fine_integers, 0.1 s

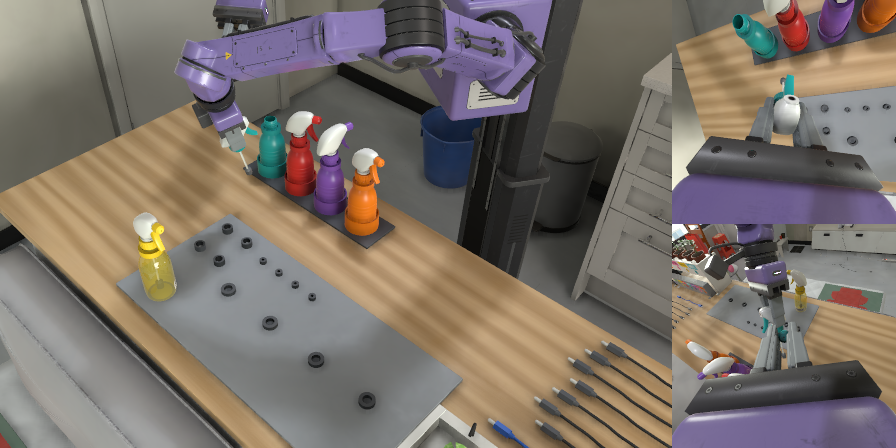R 536 35 323, 34 82 -47, 92 -39 0, 14. L 553 154 221, -18 -36 -91, -23 92 -32, 29. Base. Camera 600 1220 945, -17 -72 -67, -98 22 0
53594,3520,32281,-19074,-12666,-11495,1434,55328,15375,22082,2950,-28612,5134,2858,0,0,0

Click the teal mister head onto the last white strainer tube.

53755,5123,31465,-18937,-12173,-12032,24,55303,12044,23560,8542,-25270,5845,0,-1,0,-1
